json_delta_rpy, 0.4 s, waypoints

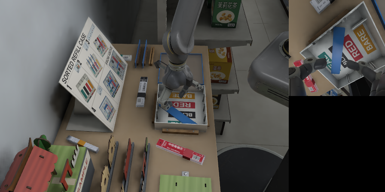R 379 229 79, 0 1 -100, -7 -100 -1, 46, tips 0 -36 158, 30 124 158, 0 33 160, -30 121 160. Base. Camera -67 861 894, 49 -50 -71, -75 -66 -4

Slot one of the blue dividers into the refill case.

{"arm": {"position": {"x": 0.1, "y": -0.4, "z": -15.9}, "thumb": {"thumb_x": 0.0, "thumb_y": -0.4, "thumb_z": 0.0}, "index": {"index_x": 0.0, "index_y": 1.1, "index_z": -0.9}, "middle": {"middle_x": 0.0, "middle_y": 0.7, "middle_z": 0.2}, "ring": {"ring_x": 0.0, "ring_y": 2.1, "ring_z": -2.2}}}
